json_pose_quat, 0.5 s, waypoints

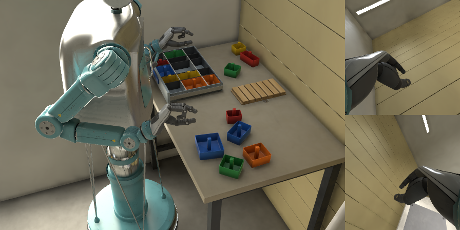R 306 -268 291, 99 1 -11, 11 0 99, 11, tips 15 28 125, 15 65 126, 6 43 74. L 305 270 291, 99 -1 -10, -10 0 -99, 11, tips 15 -29 124, 15 -65 125, 6 -44 74. Base. Camera 287 -1281 1107, -4 78 -62, 100 2 -3
{"right": {"position": [0.306, -0.268, 0.291], "rotation": [0.469, 0.525, 0.528, 0.475], "gripper": 0.011, "thumb": [0.015, 0.028, 0.125], "index": [0.015, 0.065, 0.126], "middle": [0.006, 0.043, 0.074]}, "left": {"position": [0.305, 0.270, 0.291], "rotation": [0.470, -0.524, 0.526, -0.477], "gripper": 0.011, "thumb": [0.015, -0.029, 0.124], "index": [0.015, -0.065, 0.125], "middle": [0.006, -0.044, 0.074]}, "base": [0.000, 0.000, 0.000]}

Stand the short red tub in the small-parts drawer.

{"right": {"position": [0.307, -0.268, 0.291], "rotation": [0.470, 0.525, 0.527, 0.475], "index": [0.015, 0.065, 0.125], "middle": [0.006, 0.043, 0.073]}, "left": {"position": [0.305, 0.269, 0.291], "rotation": [0.470, -0.524, 0.527, -0.476]}, "base": [-0.007, 0.005, -0.244]}
